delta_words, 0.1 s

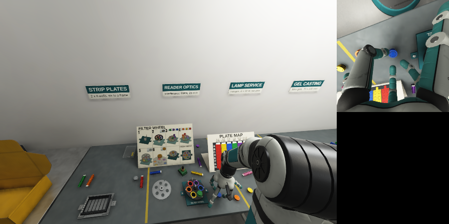R 295 700 390, 0 100 0, -41 1 91, 38, tips 0 -27 147, 112 -36 130, 16 22 147, -16 21 146, -113 -37 129. Base. Head -6 27. Camera 1602, 0 45 89, 100 0 0

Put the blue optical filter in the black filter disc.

R down 18 away 1 close 1t500500500i502500498m500500500r500500501l500500500 B500500500
